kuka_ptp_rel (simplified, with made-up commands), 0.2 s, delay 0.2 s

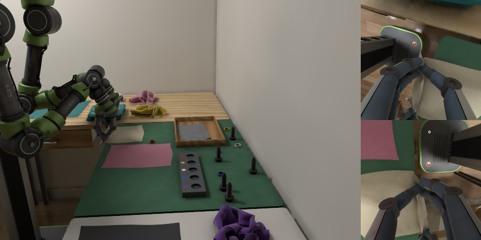R joints -56 -1 121 -24 -98 -137, 314 72 29, -15 -1 -99, -99 -8 15, 0, tips 0 -6 146, 12 6 147, -12 4 147. L joints -3 -26 143 -7 -88 -169, 302 221 30, -18 -1 -98, 97 17 -18, 0, tips 0 5 147, 12 -5 147, -12 -5 148. Torso joints 554. Base. Camera 589 -1149 509, 4 94 -33, 100 -5 -2

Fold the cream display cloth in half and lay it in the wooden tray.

R: GRIP(13.9)
R: SET_thumb({thumb_x 0.0, thumb_y -32.0, thumb_z 8.0})
R: SET_index({index_x 0.0, index_y 29.8, index_z 6.1})
R: SET_middle({middle_x 0.0, middle_y 32.0, middle_z 6.5})
